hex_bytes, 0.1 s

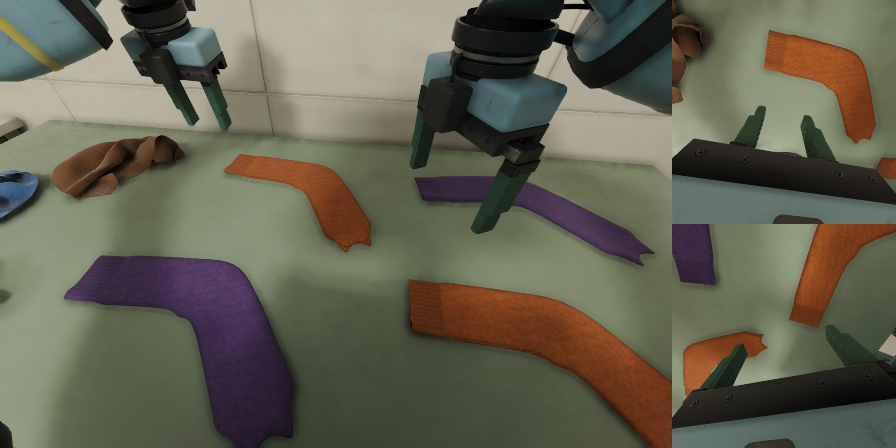R 126 189 250, 1 100 1, 33 0 -94, 110. L -209 194 437, 5 98 17, 97 0 -25, 50. Base. Head 10 45. Camera 1156, 0 71 71, 100 0 0

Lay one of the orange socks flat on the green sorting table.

7B879683F80080080020984E7E284E800800800922800800800800800
